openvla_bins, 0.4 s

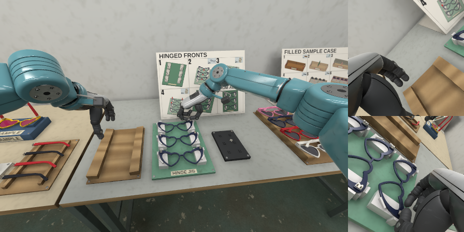R 65 20 583, -1 80 60, -100 -1 1, 0, tips 17 38 102, 18 60 108, 6 43 74. L -218 30 431, 0 81 59, 4 59 -81, 71, tips 15 -4 124, 21 -90 126, 4 -90 126. Base. Camera 393, 0 -80 -59

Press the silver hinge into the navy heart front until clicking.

124 119 121 128 128 128 22 128 125 129 128 128 128 128 128 128 128 128 128 128 128 128 188 128 128 128 128 128 128 128 128 128 128 128 128
